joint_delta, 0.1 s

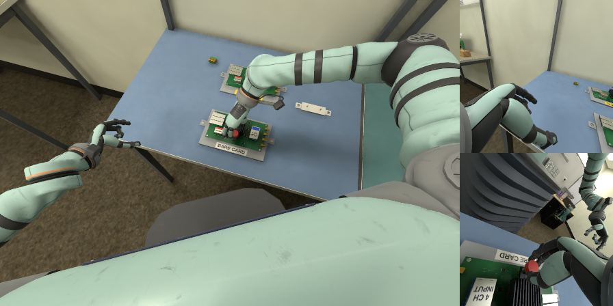R joints 64 52 -82 99 126 -61 -56, 370 -110 64, 0 -1 -100, -46 89 -1, 16, tips 12 26 104, 21 54 105, 5 55 105. L joints 7 63 -34 130 23 -42 119, 400 183 131, 23 -73 -65, -95 -31 0, 42, tips 13 -2 104, 13 -77 105, 5 -36 62. Torso joints 304. Base. Head -14 63. Camera 86 -15 608, 37 -11 -92, -24 -97 2

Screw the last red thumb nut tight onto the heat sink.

R493558465596279703772485t503521492i497489497m500490496 L502499499499501500500499t500501500i500500500m500500500 B500500500
